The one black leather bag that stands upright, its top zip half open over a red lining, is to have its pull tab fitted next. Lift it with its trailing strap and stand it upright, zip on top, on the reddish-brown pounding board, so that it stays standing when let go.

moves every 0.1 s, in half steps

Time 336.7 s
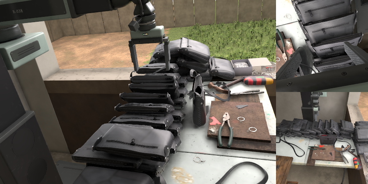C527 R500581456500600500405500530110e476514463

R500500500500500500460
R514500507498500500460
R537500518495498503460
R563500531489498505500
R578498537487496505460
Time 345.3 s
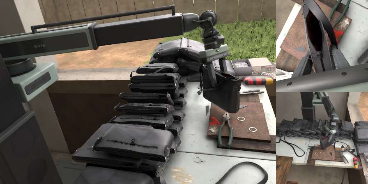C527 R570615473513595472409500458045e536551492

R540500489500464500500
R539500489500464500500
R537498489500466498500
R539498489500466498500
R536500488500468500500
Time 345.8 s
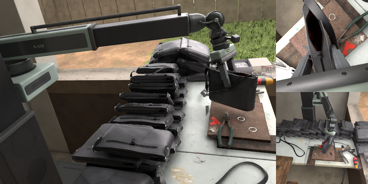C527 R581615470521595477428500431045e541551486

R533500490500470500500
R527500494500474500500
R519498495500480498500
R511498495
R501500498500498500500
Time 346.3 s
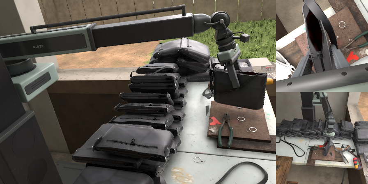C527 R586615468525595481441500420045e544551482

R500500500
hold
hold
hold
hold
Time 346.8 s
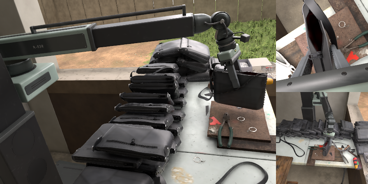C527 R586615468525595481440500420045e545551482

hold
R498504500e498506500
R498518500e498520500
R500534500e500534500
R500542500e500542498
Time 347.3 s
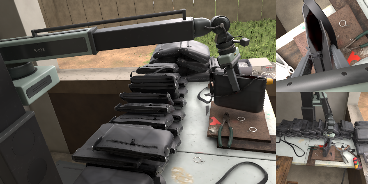C527 R586620468525595481440500420045e544555482

R500538500e498540500
R500526500e498528500
hold
R498500500
hold
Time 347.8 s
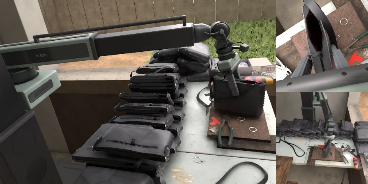C527 R586624468525595481440500420045e545560482

hold
R500498500
hold
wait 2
R500502500500500500530
hold
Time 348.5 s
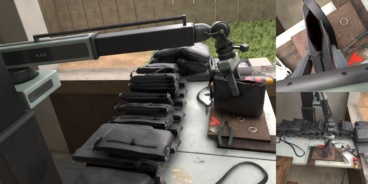C527 R586624468525595481440500420045e545560482

hold
hold
hold
hold
hold
R500494500
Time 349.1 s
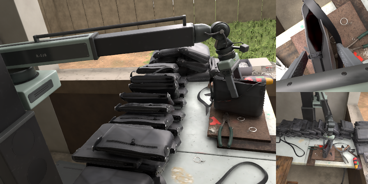C527 R586624468525595481440500420075e545560482

R500482500e500482500
R500468500e500468500
R500454500e497460503
R500442500e493454506
R500440500e491454506
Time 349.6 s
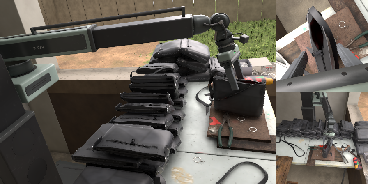C527 R586614468526595481440500420075e544552482

R500442500e495454503
R500442500e499456502
R500444500e499456502
R500446500e500456500
R500446500e500456500
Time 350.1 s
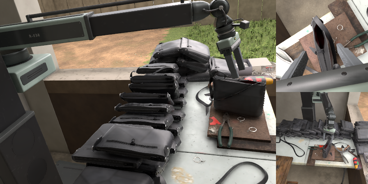C527 R586602468526595481440500420075e544539483

R500446500e500456500
R500454500e504456499
R500468500e505466497
hold
hold
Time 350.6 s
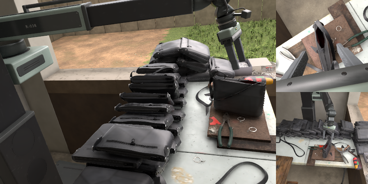C527 R586594469525595481440500420075e544530482

hold
hold
hold
hold
hold
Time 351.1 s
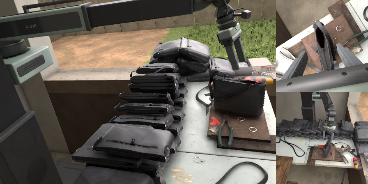C527 R586594468525595481440500420075e544530482

hold
hold
hold
hold
hold
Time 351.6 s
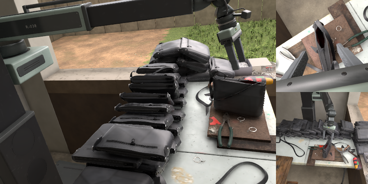C527 R586594469525595481440500420075e544530482

done
